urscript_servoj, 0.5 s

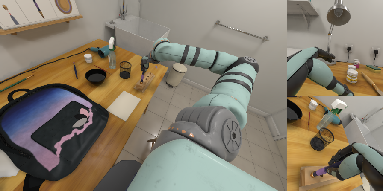R joints -47 88 53 121 83 -72 79, 389 -522 160, -1 1 -100, 84 -54 -1, 5, tips 12 32 103, 19 47 104, 5 51 105. L joints -48 52 24 124 46 16 58, 340 450 119, 74 -52 -43, -67 -62 -41, 81, tips 13 10 103, 18 -89 104, 3 -89 105. Torso joints 171. Base. Head -55 43. Camera 149 -67 533, 26 -60 -76, -80 -57 18
servoj([-0.8240, 1.5276, 0.9222, 2.1034, 1.4440, -1.2605, 1.3835]) # right
rq_move(241) # right
set_thumb([0.012, 0.032, 0.103]) # right
set_index([0.019, 0.047, 0.104]) # right
set_middle([0.005, 0.051, 0.105]) # right
servoj([-0.8294, 0.9076, 0.4259, 2.1718, 0.8088, 0.2776, 1.0054]) # left
rq_move(0) # left
set_thumb([0.013, 0.010, 0.103]) # left
set_index([0.018, -0.089, 0.104]) # left
set_middle([0.003, -0.089, 0.105]) # left
set_torso([0.171])
set_base([0.000, 0.000, 0.0000])
set_head([-0.9605, 0.7488])

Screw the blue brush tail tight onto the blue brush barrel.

servoj([-0.8102, 1.7153, 0.8675, 2.1127, 1.5245, -1.6577, 2.1961]) # right
rq_move(255) # right
set_thumb([0.015, 0.052, 0.095]) # right
set_index([0.018, 0.039, 0.101]) # right
set_middle([0.005, 0.040, 0.100]) # right
servoj([-0.8319, 0.9071, 0.4305, 2.1758, 0.8105, 0.2758, 1.0062]) # left
set_base([0.000, 0.000, -0.0001])
set_head([-0.9593, 0.7485])
